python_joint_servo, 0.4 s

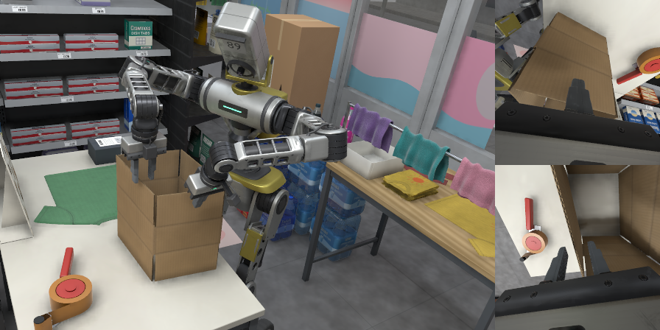R joints 112 4 -106 62 -65 90 -16, 510 -10 319, -1 -3 -100, -94 34 0, 36. L joints 109 44 -110 87 -49 75 -74, 465 150 284, -16 -44 -89, 94 -34 0, 0. Torso joints 449. Base. Camera 1302 777 956, -77 -45 -46, -55 83 12
right.servo_j([1.950, 0.075, -1.854, 1.081, -1.130, 1.574, -0.280])
right.gripper.move(0.036)
left.servo_j([1.909, 0.759, -1.920, 1.525, -0.856, 1.317, -1.296])
left.gripper.move(0.000)
torso.move(0.449)
base.move(0.000, 0.000, 0.000)

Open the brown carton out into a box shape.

right.servo_j([1.977, 0.071, -1.838, 1.056, -1.115, 1.613, -0.293])
left.servo_j([1.909, 0.759, -1.920, 1.526, -0.856, 1.317, -1.295])
